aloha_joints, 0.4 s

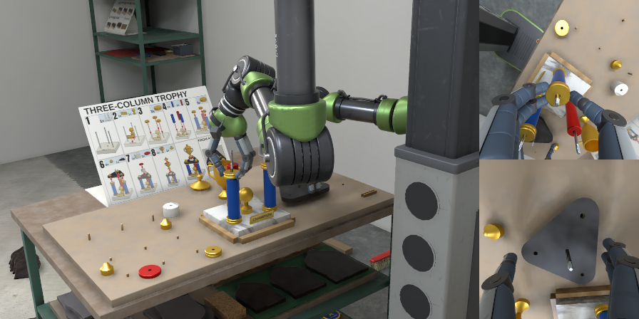R joints -14 -5 95 -13 -52 -160, 490 -136 64, 0 0 -100, -100 2 0, 126, tips 0 -75 146, 12 74 147, -12 74 147. L joints -24 -11 120 -30 -84 -130, 411 131 175, -2 -1 -100, 87 49 -2, 28, tips 0 23 145, 12 -23 146, -12 -22 146. Torso joints 781. Base. Camera -659 840 638, 78 -54 -32, -58 -82 -4
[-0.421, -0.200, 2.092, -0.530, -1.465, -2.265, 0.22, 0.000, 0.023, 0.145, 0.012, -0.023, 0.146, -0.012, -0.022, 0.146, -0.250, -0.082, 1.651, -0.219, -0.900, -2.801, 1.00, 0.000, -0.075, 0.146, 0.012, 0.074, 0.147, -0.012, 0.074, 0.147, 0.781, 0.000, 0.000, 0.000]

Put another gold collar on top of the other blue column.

[-0.420, -0.200, 2.092, -0.530, -1.465, -2.265, 0.25, 0.000, 0.025, 0.145, 0.012, -0.026, 0.146, -0.012, -0.025, 0.146, -0.250, -0.082, 1.650, -0.219, -0.900, -2.801, 1.00, 0.000, -0.075, 0.146, 0.012, 0.073, 0.147, -0.012, 0.074, 0.147, 0.781, 0.000, 0.000, 0.000]
